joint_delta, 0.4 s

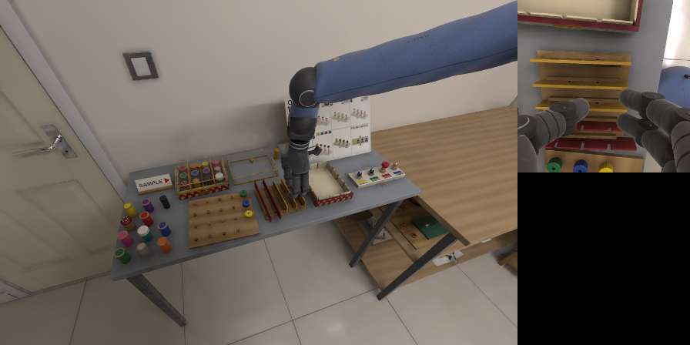R joints 112 27 -116 117 -67 9 -23, 658 -76 99, 0 0 -100, -93 -36 0, 31, tips 0 -28 176, 15 26 178, -15 26 178. Torso joints 655. Base. Head 4 43. Camera 139 2 656, 72 6 -69, 7 -100 0

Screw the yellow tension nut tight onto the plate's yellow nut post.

R502410517515526503335501t500501500i500500500m500500500 T499 B500500500 E500500
